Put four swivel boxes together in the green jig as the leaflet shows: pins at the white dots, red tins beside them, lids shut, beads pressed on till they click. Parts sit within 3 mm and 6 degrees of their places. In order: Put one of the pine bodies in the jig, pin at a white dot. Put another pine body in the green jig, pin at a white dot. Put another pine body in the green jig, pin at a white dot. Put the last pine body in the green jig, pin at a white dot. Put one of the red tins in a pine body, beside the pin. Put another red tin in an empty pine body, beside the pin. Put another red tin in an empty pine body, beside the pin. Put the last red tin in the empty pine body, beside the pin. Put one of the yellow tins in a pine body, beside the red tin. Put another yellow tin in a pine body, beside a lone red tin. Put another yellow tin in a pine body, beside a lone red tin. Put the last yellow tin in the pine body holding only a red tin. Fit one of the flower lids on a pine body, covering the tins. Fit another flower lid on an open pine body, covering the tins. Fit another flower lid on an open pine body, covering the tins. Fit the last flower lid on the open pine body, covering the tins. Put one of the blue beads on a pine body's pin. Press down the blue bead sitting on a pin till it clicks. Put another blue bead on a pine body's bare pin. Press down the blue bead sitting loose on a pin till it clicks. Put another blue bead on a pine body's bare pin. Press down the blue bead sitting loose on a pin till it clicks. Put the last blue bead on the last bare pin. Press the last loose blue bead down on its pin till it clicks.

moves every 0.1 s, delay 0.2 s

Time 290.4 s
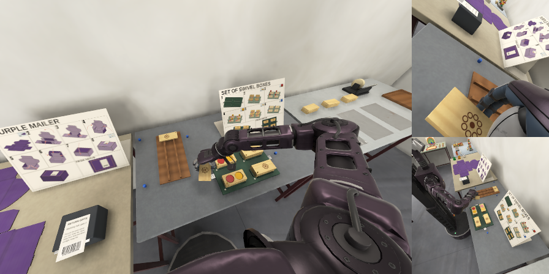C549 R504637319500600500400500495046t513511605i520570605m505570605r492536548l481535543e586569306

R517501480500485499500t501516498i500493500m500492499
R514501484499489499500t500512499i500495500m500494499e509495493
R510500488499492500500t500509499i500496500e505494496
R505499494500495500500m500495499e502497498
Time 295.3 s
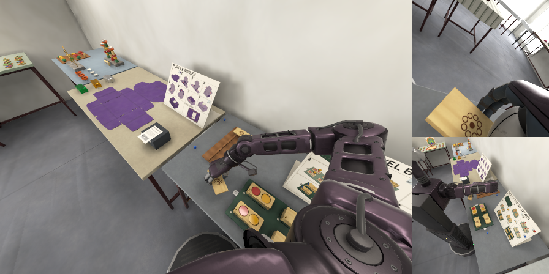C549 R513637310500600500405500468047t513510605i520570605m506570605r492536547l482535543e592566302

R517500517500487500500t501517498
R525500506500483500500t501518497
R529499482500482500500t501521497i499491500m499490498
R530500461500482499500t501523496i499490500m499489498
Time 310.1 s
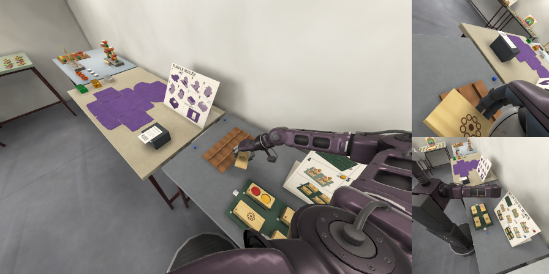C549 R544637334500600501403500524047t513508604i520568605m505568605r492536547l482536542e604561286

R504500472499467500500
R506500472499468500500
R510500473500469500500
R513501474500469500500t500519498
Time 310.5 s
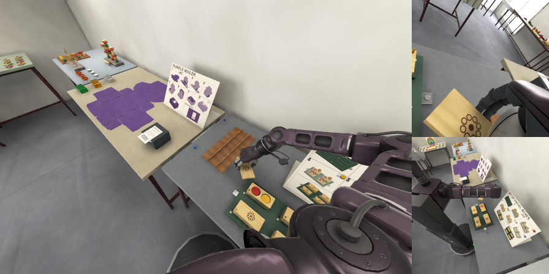C549 R546637321500600500402500478047t513508604i520568605m505568605r492536547l482536542e604561286

R513503476499471500500
R512505479499475500500
R510508482500479500500
R508510485500482500500
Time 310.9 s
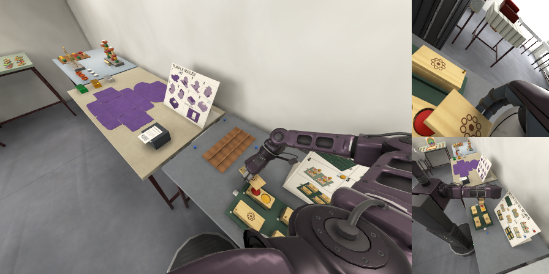C549 R551639312500600500420500441047t512508605i519568605m505568605r492536547l482536542e605561285

R505513490500488499500t501520497i500491499m500490497e497502506
R503514494500493499500
R501509498
R500503498m500490498
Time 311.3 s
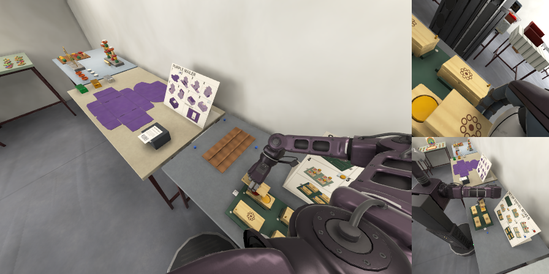C549 R554644307500600500433500426047t512508604i520568605m505568605r492536547l482536542e604562287

hold
hold
hold
Rt501519498
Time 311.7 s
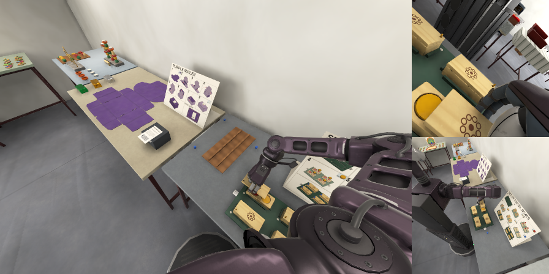C549 R554645306500600500433500426047t512508604i520568605m506568605r492536547l482536542e603562287

R499500501
hold
hold
Rt502520497
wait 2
R503500494
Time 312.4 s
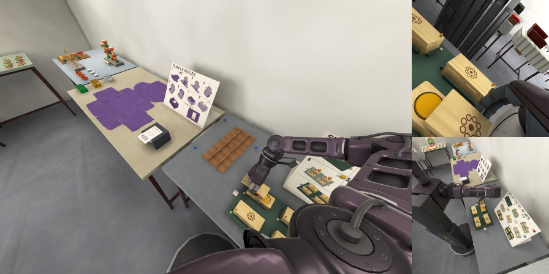C549 R554645307500600500433500426047t512508605i520568605m506568605r492536547l482536542e603562287

R508500487
R511501484
R511502484t501519498
R508502487
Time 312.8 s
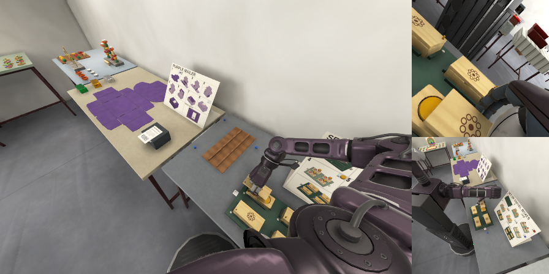C549 R557645303500600500433500426047t513508605i520568605m506568605r492536547l482536542e605561284

R504501492
R502503497
R500505499
R499505500t501521497
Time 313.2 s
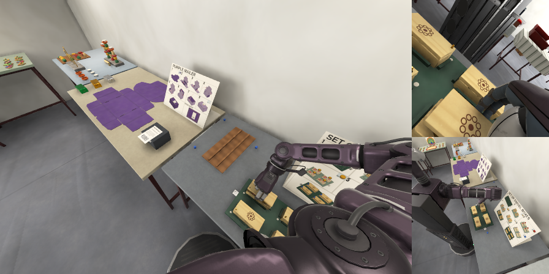C549 R560646299500600500433500426047t513508605i520568605m506568605r492536547l482536542e607560281

R499505500
hold
R499501499500500501500
hold
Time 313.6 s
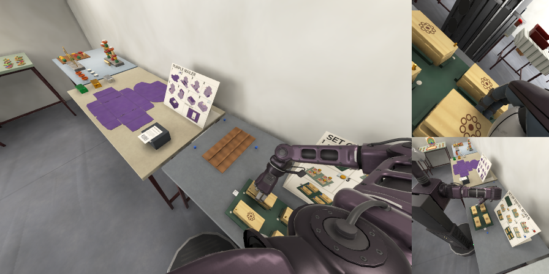C549 R560648299500600500433500426047t513508605i520568605m506568605r492536547l482536542e606561282

hold
R499502500t502520497
R499505500
R499507500
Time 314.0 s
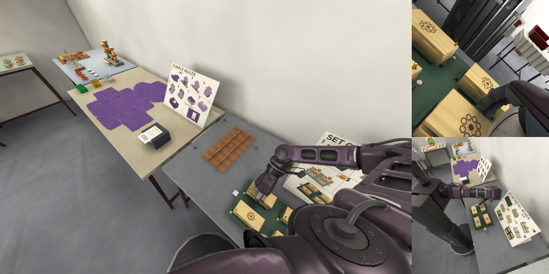C549 R560648299499600500433500426047t513508605i520568605m506568605r492536547l482536542e606561282

R499506500t501515499i499493500m499492499
R499504499t500505500i500498500m500497500
Rt500499500i500501500m500501500
Rt500497500i500503500m500503500
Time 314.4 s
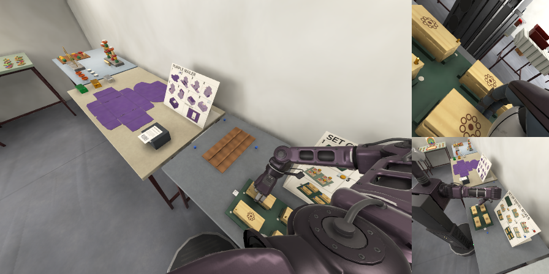C549 R560651299499600500433500426047t514508605i520568605m505568605r492536547l482536542e605562283

Rt500496500i500505500m500505500
Rt499494500i500508500m500508500r500498502l500499503
Rt499496500i500506500r500499503
R499499500t500499500i500503500r500498506l500499504
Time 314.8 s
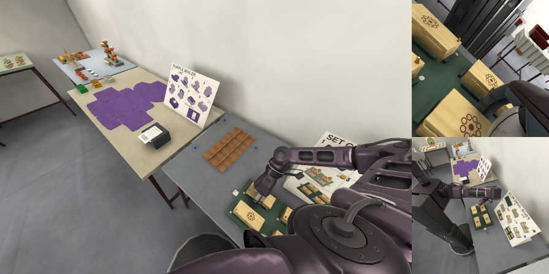C549 R560651299499600500433500426055t513504605i520572605m505572605r492536547l482535542e605562283

Rm500501500l501498503
Rt500501500r500500503l501498503
Rr500500502l501499502
hold
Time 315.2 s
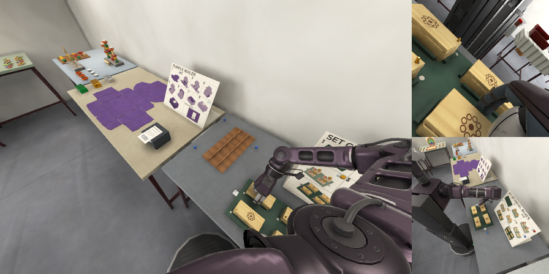C549 R560651299499600500433500426062t513502605i520577605m505577605r492534553l482533548e605562283

Rr500500502l500500501
R499498500l500500501
R499488500l500500501
R500477502500502499500t500505500i500494500m500494500l500500501
R500473509500508500500t500511500i500488500m500488500
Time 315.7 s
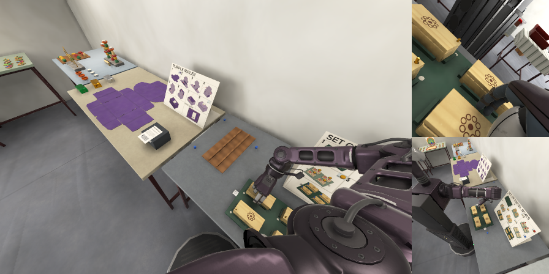C549 R560649299499600500433500426062t513502605i520577605m505577605r492534555l482533549e606561282

R501474517500515500500t500511500i500488500m500488500
R502481526500523500500t500510500i500488500m500488500
R503489532500528500500t500510500i500495500m500495500
R503495535500530500500i500494500m500494500
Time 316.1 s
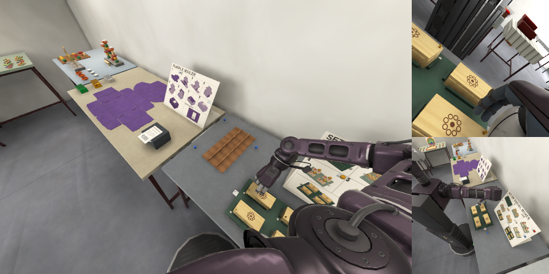C549 R561638308500600500416500446035t513514605i520562606m505562606r492534556l482533550e608557278

R503497536500531500500t500503500
R504499535500531500500t500503499m500497499
R505500535500531500500t501515496i499492498m500492497r500500498l500500498
R506500535500531500500t500501500i499500500m500499500r500499500l500501500
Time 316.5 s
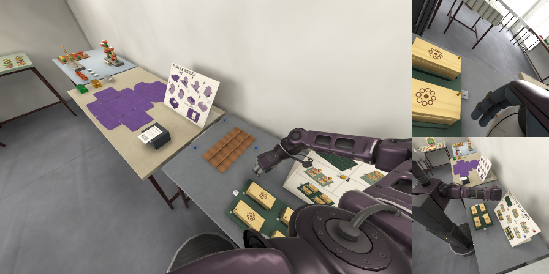C549 R563637321500600500401500483025t513520605i520558605m505558605r492534556l482533550e608557278

R507500534501531500500i500502500m500501501l500500501
R509500534501531499500r500500501l500500501
R510500534500532499500
R511500534501531500500m500501500
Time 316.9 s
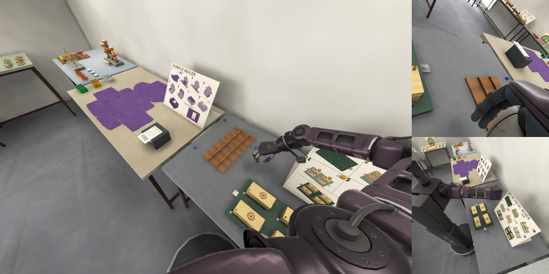C549 R566638336500600500404500529022t513522604i520557605m505557605r492533555l482533550e607558280

R512500533501531500500
R513500532501531499500
R513501532501531499500
R513504529501529500500
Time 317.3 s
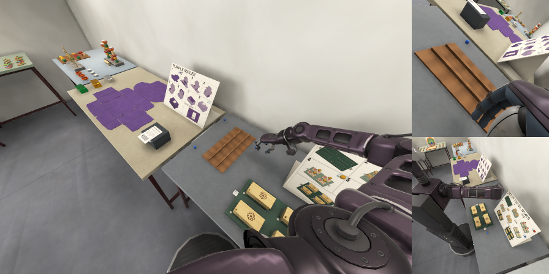C549 R572638350500600500427500568024t513521605i520558605m505558605r492534556l482533550e606559282

R512507526500525500500e493504514
R510511521500521499500e491504516
R507514518501517499500
R504518511501511499500
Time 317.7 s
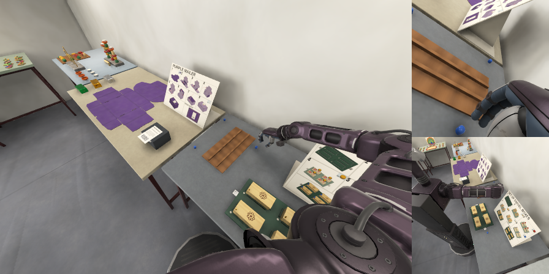C549 R578641363499600500461500592024t513521605i520558605m505558605r492534556l482533550e603561287

R502518505500506499500
R501511501
hold
R499500499
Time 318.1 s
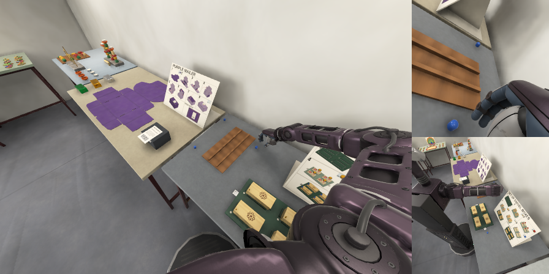C549 R579647365500600500468500595024t513521605i520558605m505558605r492534556l482533550e600564291

hold
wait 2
R491507504
R484515508
R485520507
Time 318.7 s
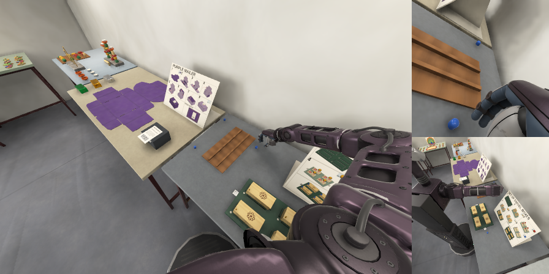C549 R579648365500600500468500595024t513521605i520558605m505558605r492534556l482533550e599564293

R490521504
R495518501501500500500
R498513499
R500507499
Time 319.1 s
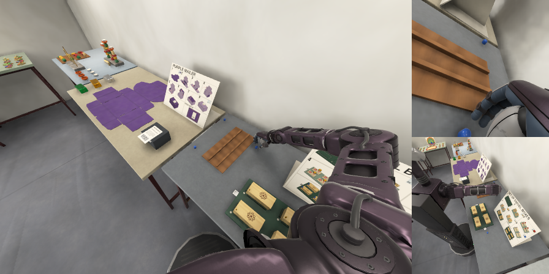C549 R574656368500600500468500595024t513521605i520558605m505558605r492534556l482533550e594570298

R499502499
hold
Rt500506500i500496500m500495500
hold
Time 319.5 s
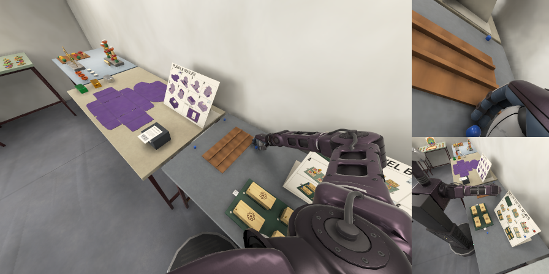C549 R574659368500600500468500595024t513521605i520558605m505558605r492534556l482533550e593571298

Ri500496500m500495500
Rt500505500i500495500m500495500
Rm500496500
Rt500501500m500499500
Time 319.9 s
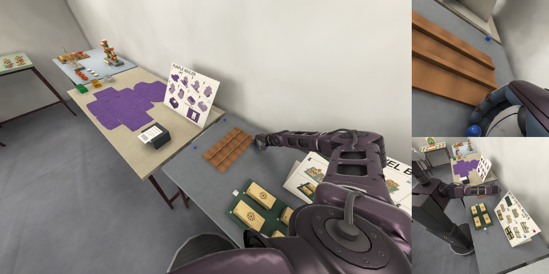C549 R574659368500600500468500595014t513527605i520554605m505552605r492534556l482533550e593571298

Rt500504498m500498498r500500499
Rr500500498l500500498
Rt500506498i500498499m500497499r500500497l501500498
Rl501500498
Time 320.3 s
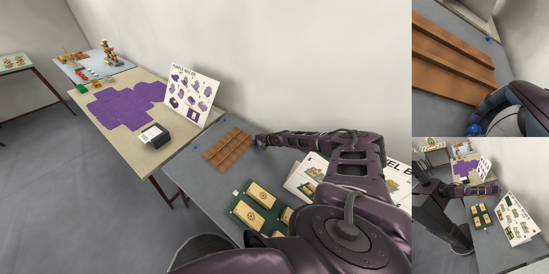C549 R574659368500600500468500595010t513529604i520551605m505551605r492534555l482533550e593571298

Ri499498499r500500498l501500498
Rm500496499r500500498
hold
Rl500501499
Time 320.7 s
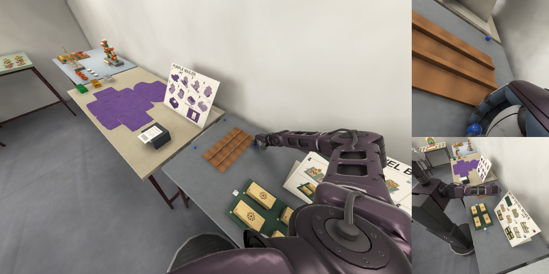C549 R574659368500600500468500595009t513529604i520550605m506550605r492534552l483533547e593571298

Rr499501499
R498499498t500506499l500501499
R498498498r500501499
R498498498r500501499l500500499
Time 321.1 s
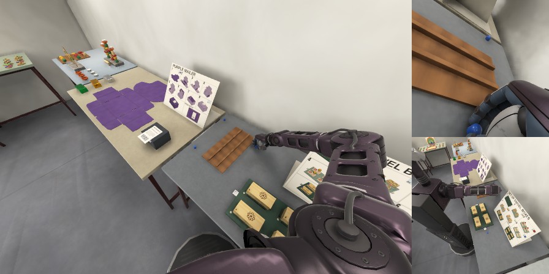C549 R574659368500600500468500595009t513529604i519550605m506550605r491534551l482534546e593571298

hold
Ri500497499m499496498
Rt500506498r500500499
R499493499
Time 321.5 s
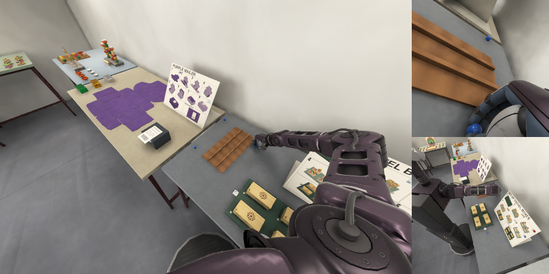C549 R574659368500600500468500595008t513529605i519550605m506550605r492535550l482534545e594571298

R499482498t500507498l500501499
R497469495500499500500
R495460491500496500500
R492461482500490500500
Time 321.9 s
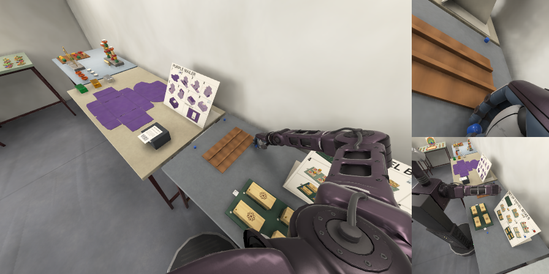C549 R574654368500600500468500595008t513529604i520550605m505550605r492535549l482534544e597567295

R487467470500482500500r500501499
R483477461500477500500
R482488457499475500500
R481495455499474500500
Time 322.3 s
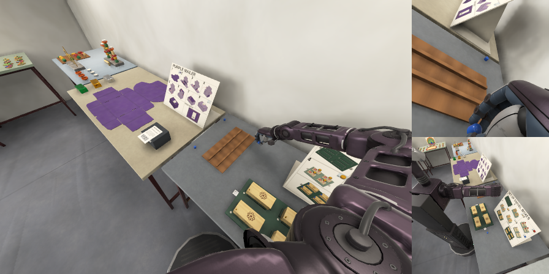C549 R571639359500600501451499587008t513530604i520550605m505550605r492536548l482535544e605560285

R481499456499473501500
R481500455499472501500
R481500455499473500500
R481500455499474500500
